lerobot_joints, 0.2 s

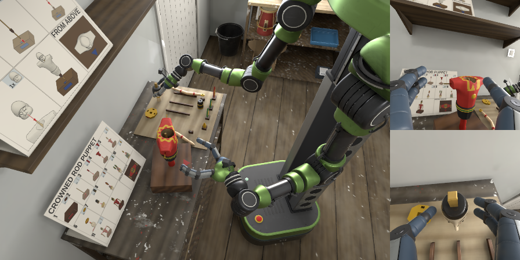R joints 33 11 84 51 -67 55, 632 -472 847, 64 -30 -71, -41 -91 1, 70, tips 0 -44 146, 12 43 147, -12 43 147. L joints 17 -10 114 100 -90 6, 520 129 1092, 81 -55 21, -57 -82 1, 106, tips 0 62 145, 12 -61 147, -12 -61 147. Torso joints 636. Base. Camera 560 616 1877, -7 -60 -80, -99 15 -4
{"right_j1.pos": 33.4, "right_j2.pos": 10.8, "right_j3.pos": 83.8, "right_j4.pos": 51.1, "right_j5.pos": -66.9, "right_j6.pos": 54.8, "right_grip.pos": 55, "right_thumb_x.pos": 0.0, "right_thumb_y.pos": -43.9, "right_thumb_z.pos": 145.9, "right_index_x.pos": 11.5, "right_index_y.pos": 43.1, "right_index_z.pos": 146.5, "right_middle_x.pos": -11.5, "right_middle_y.pos": 42.7, "right_middle_z.pos": 146.7, "left_j1.pos": 17.0, "left_j2.pos": -10.3, "left_j3.pos": 113.9, "left_j4.pos": 99.6, "left_j5.pos": -89.9, "left_j6.pos": 6.2, "left_grip.pos": 84, "left_thumb_x.pos": 0.0, "left_thumb_y.pos": 62.1, "left_thumb_z.pos": 145.3, "left_index_x.pos": 11.5, "left_index_y.pos": -60.9, "left_index_z.pos": 146.7, "left_middle_x.pos": -11.5, "left_middle_y.pos": -60.6, "left_middle_z.pos": 146.7, "t1.pos": 636.1, "forward.pos": 0.0, "left.pos": 0.0, "turn_left.pos": 0.0}

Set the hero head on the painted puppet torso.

{"right_j1.pos": 33.2, "right_j2.pos": 11.6, "right_j3.pos": 82.0, "right_j4.pos": 51.4, "right_j5.pos": -66.1, "right_j6.pos": 54.0, "right_grip.pos": 55, "right_thumb_x.pos": 0.0, "right_thumb_y.pos": -43.9, "right_thumb_z.pos": 145.9, "right_index_x.pos": 11.5, "right_index_y.pos": 42.9, "right_index_z.pos": 146.9, "right_middle_x.pos": -11.5, "right_middle_y.pos": 42.8, "right_middle_z.pos": 146.7, "left_j1.pos": 17.0, "left_j2.pos": -10.3, "left_j3.pos": 113.9, "left_j4.pos": 99.7, "left_j5.pos": -89.9, "left_j6.pos": 6.1, "left_grip.pos": 84, "left_thumb_x.pos": 0.0, "left_thumb_y.pos": 62.4, "left_thumb_z.pos": 145.2, "left_index_x.pos": 11.5, "left_index_y.pos": -61.3, "left_index_z.pos": 146.5, "left_middle_x.pos": -11.5, "left_middle_y.pos": -61.7, "left_middle_z.pos": 146.6, "t1.pos": 636.2, "forward.pos": 0.0, "left.pos": 0.1, "turn_left.pos": 0.0}
